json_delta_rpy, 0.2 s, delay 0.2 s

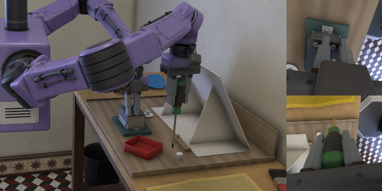R 453 -247 1074, 0 1 -100, -98 -20 0, 30. L 420 63 913, 1 -13 -99, -100 -6 0, 18. Base. Camera 29 -1315 1486, 28 90 -34, 96 -27 7

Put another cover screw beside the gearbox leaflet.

{"right": {"grip": 0.00}, "left": {"position": {"x": 0.1, "y": -0.4, "z": -0.8}, "grip": 0.12}}
